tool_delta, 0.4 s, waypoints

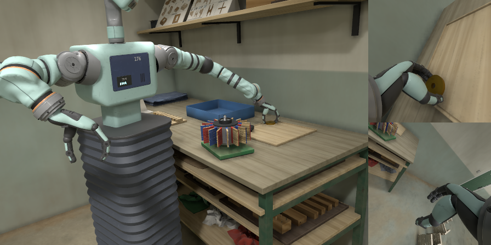R -227 218 576, 0 100 0, 100 0 5, 52, tips 13 7 105, 17 72 105, 4 72 105. L 439 448 1508, 0 100 0, -100 0 -2, 47, tips 13 -8 105, 18 -68 105, 3 -68 105. Base. Camera 1286, -2 27 96, 100 8 0

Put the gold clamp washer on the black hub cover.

R500501500500500500501t500500500i500500500 L500501494500500500485t501484498i499511498m500507499 B500500500
